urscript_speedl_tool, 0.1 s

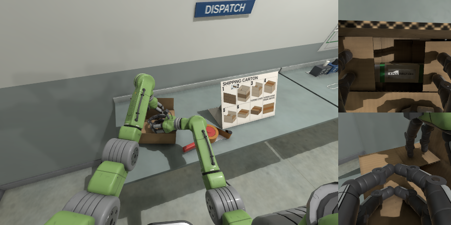R -95 564 470, -88 36 32, 34 -1 94, 0, tips 19 -6 146, 18 7 147, -18 5 145, -18 -8 145. L -106 577 558, 1 98 21, 100 -1 -1, 119, tips 18 68 147, 18 -68 147, -18 -69 147, -18 68 147. Base. Camera 695, 0 72 70, 100 0 0

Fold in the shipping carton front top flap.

speedl(in_tool([0.000, 0.000, 0.000, 0.00, 0.00, 0.00]), a=5) # right
rq_move(255) # right
set_thumb([0.000, 0.000, 0.000]) # right
set_index([0.000, 0.000, 0.000]) # right
set_middle([0.000, 0.000, 0.000]) # right
set_ring([0.000, 0.000, 0.000]) # right
speedl(in_tool([0.005, 0.001, -0.036, 0.00, 0.00, 0.00]), a=5) # left
rq_move(21) # left
set_thumb([0.000, -0.029, 0.000]) # left
set_index([0.000, 0.034, 0.001]) # left
set_middle([0.000, 0.010, -0.009]) # left
set_ring([0.000, -0.021, -0.007]) # left
set_base([0.000, 0.000, 0.00])
